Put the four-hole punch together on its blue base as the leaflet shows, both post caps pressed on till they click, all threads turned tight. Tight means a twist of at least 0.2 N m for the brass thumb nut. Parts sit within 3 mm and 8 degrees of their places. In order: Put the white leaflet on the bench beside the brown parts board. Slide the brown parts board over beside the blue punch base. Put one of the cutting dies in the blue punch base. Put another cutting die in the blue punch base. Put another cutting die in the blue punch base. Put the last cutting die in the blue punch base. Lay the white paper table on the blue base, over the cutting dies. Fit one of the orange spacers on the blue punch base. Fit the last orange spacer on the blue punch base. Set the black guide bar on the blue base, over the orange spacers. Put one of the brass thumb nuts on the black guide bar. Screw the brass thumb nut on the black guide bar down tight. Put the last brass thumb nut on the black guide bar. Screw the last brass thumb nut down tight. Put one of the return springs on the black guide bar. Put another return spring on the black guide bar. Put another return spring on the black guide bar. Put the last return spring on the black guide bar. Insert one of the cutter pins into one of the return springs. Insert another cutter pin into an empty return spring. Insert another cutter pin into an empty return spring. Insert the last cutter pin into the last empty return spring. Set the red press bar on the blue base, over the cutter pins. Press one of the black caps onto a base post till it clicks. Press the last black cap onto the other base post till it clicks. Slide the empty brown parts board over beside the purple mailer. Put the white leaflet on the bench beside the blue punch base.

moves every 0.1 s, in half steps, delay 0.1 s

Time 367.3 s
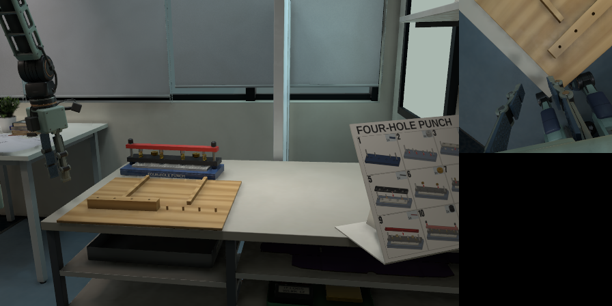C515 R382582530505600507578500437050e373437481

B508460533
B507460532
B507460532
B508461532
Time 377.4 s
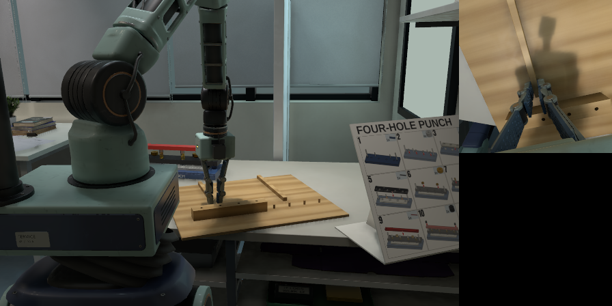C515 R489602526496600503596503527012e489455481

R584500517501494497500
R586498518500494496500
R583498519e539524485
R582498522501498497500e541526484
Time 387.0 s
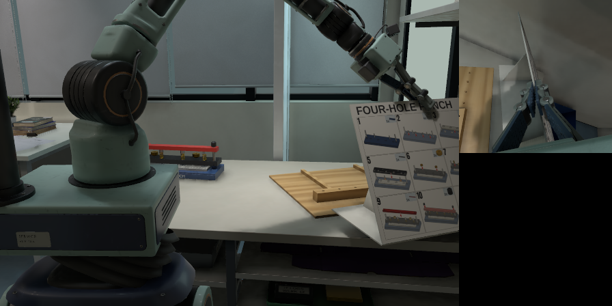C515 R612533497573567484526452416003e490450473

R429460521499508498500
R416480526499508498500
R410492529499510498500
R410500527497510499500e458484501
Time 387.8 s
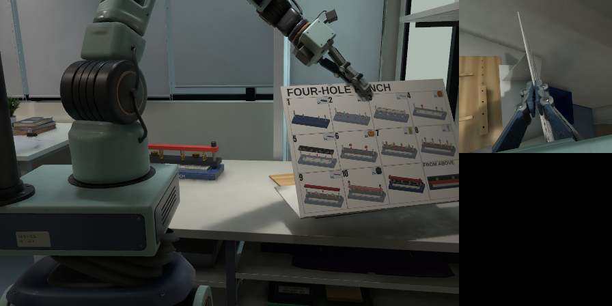C515 R576525507571566475514452413003e470441471

R409500531498510501500
R411500530499508498500
R409500531499508498500
R409500531498508501500
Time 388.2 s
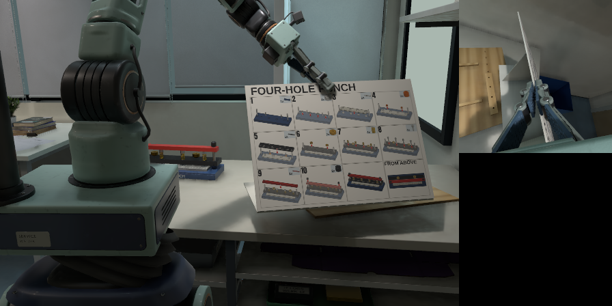C515 R559525512569566471509452413003e462439472

R410500533498510501500
R412500532500510500500
R410500533500508500500
R410500533497508499500
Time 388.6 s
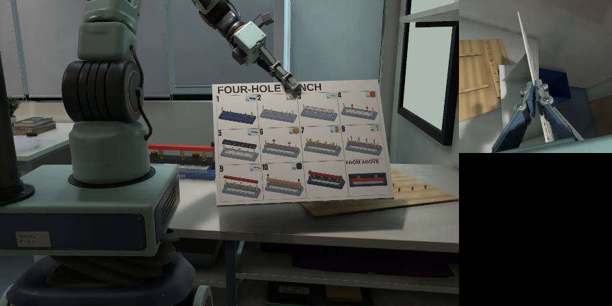C515 R537525520566567466503452412003e456439473

R411500535497508499500
R414500538500508500500
R413500536500508500500
R414500538497508499500
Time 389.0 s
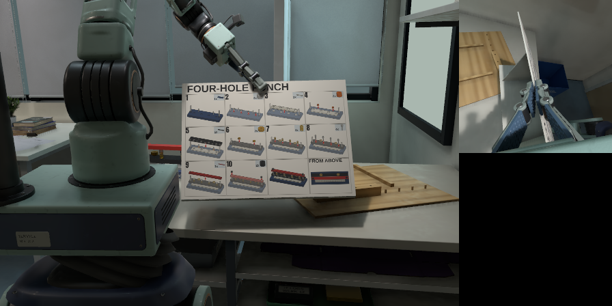C515 R517525527564567462497452412003e451441478

R413500540497506499500
R413500542500506500500
R417500541500506500500
R417500545500506500500e480530538
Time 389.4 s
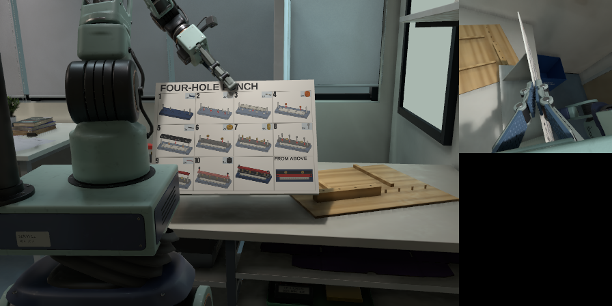C515 R498525536562567458493452413003e445445484

R419500546499506498500
R418500547
R418500547497504499500
R418500547498506501500
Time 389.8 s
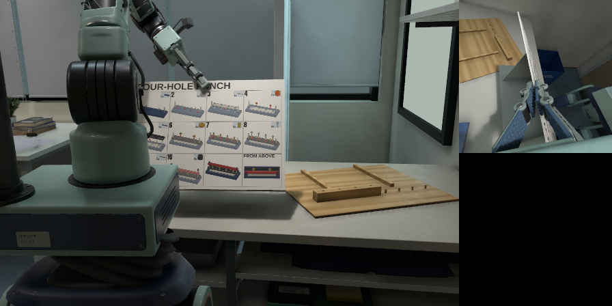C515 R480525546560566455489451413003e440452492

R424502547500506500500
R431506542
R438516535499502498500
R456538526499502498500
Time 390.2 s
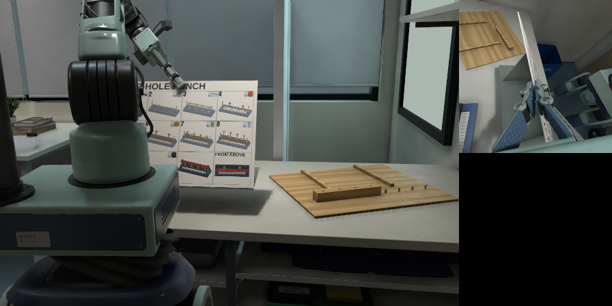C515 R463526555558567453486451414003e434463501

R474556516
R488556507
R494544502
R500532500
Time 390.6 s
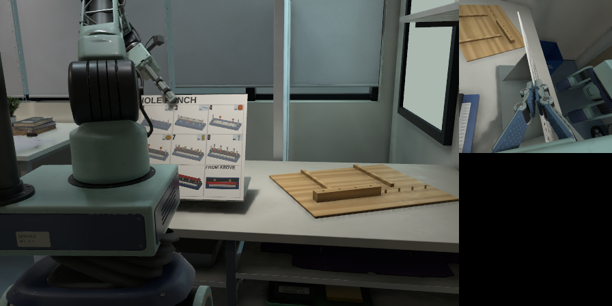C515 R458537558558566452485451414003e430472507

R502522499
R502510499
hold
hold
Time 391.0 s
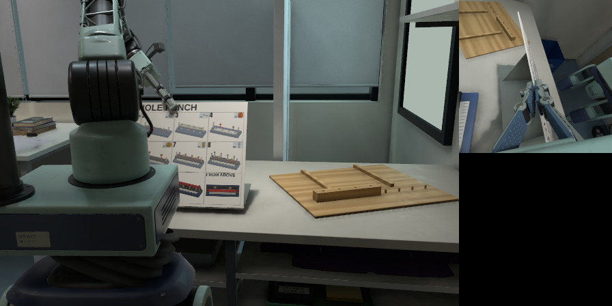C515 R458541558558566452485451414003e430473507

R498498501498502501500
hold
R499502498
R500506496
R499510496
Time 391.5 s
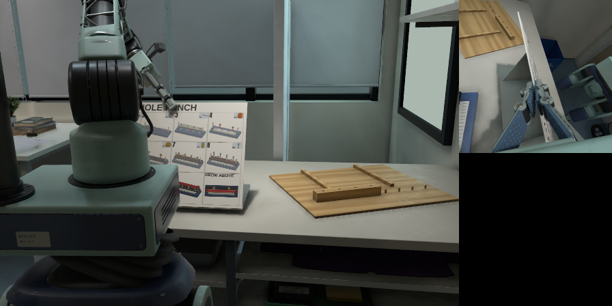C515 R458542558557566452484451414003e430474508

R499514496
R499514496
R499510496
R499506498
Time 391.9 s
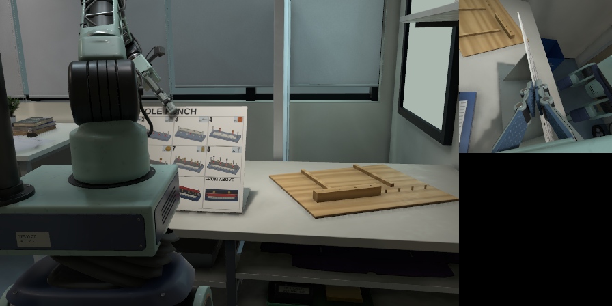C515 R458545557557566452484451414003e430474508

hold
R500502500
hold
hold
R500502500502500499534
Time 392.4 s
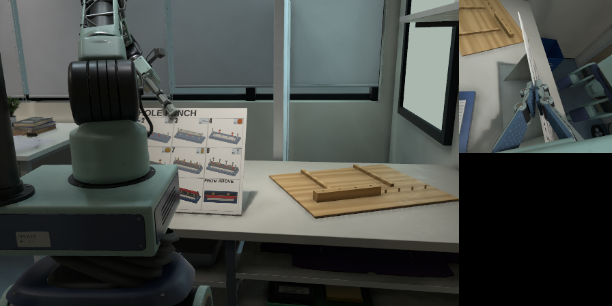C515 R458545557557566451484451415003e430474508

hold
hold
hold
hold
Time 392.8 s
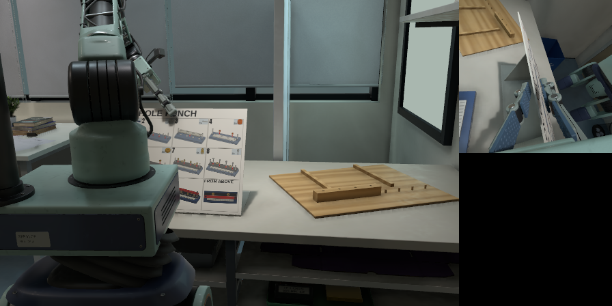C515 R458546557557566452484451414030e430474508

hold
R505494502
R513482506
R525468510
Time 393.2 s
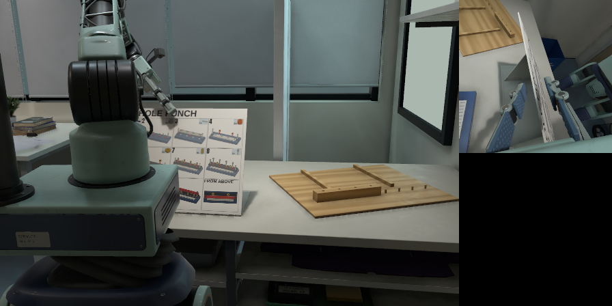C515 R458545557557566452484451414040e430474508

R536454514
R542444507
R543442496
R540444480
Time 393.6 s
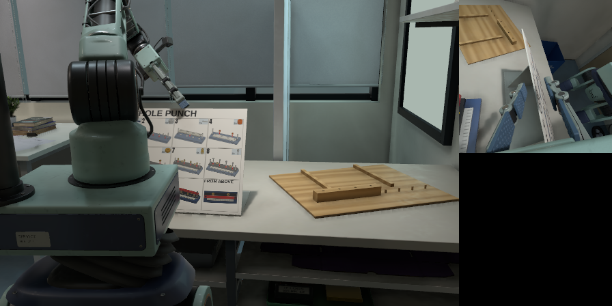C515 R465536560557567452484451414040e433472508

R532450466
R523462465e516454468
R514476471
R507488484
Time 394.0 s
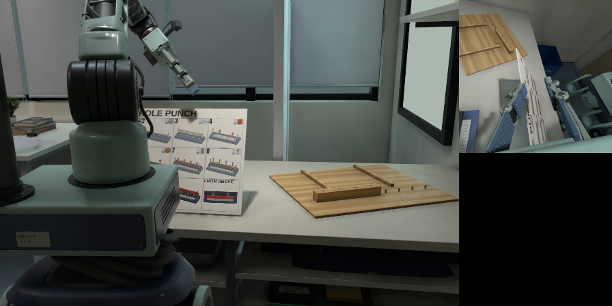C515 R472526555557567452485451414040e437463501

hold
R499500498
hold
hold
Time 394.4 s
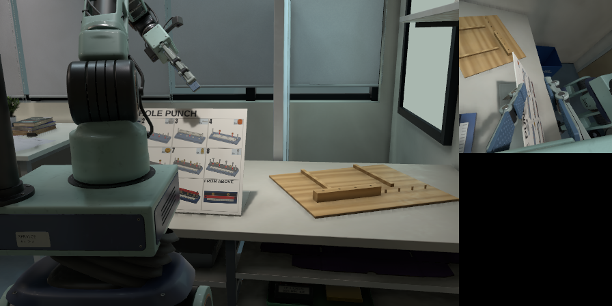C515 R473524552557567452484451414040e437460499

hold
hold
hold
hold
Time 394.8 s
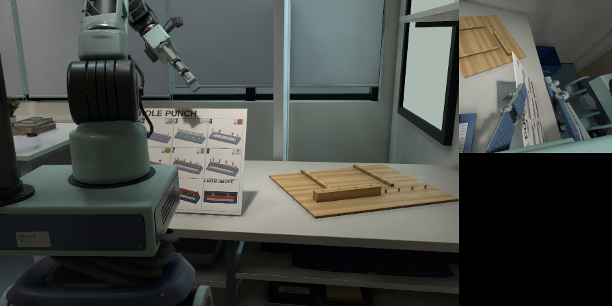C515 R473524552557566452484451414040e437460499

hold
hold
hold
hold
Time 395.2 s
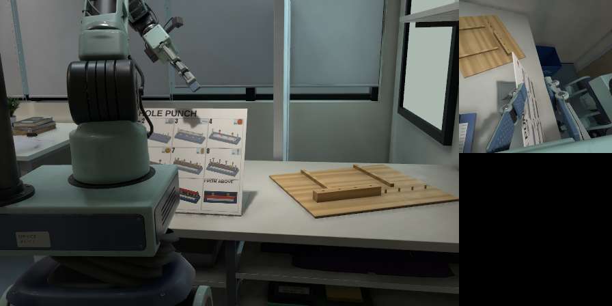C515 R473524552557566452484451414040e437460499

done
